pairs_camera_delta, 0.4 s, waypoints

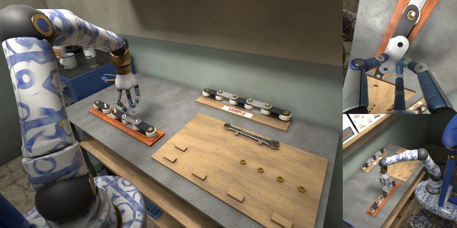R -170 -40 829, 8 81 58, 63 -49 60, 15, tips 0 -36 146, 5 2 146, -5 2 146. Base. Camera 542, -7 -81 -58

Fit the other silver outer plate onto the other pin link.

position x=-75 y=-29 z=+49 rotation rx=+0.3 ry=-0.2 rz=+0.1 grip=+14 thumb thumb_x=+0 thumb_y=+25 thumb_z=-9 index index_x=-29 index_y=-16 index_z=-26 middle middle_x=+30 middle_y=-16 middle_z=-27 | base forward=+0 left=+0 turn_left=+0.0
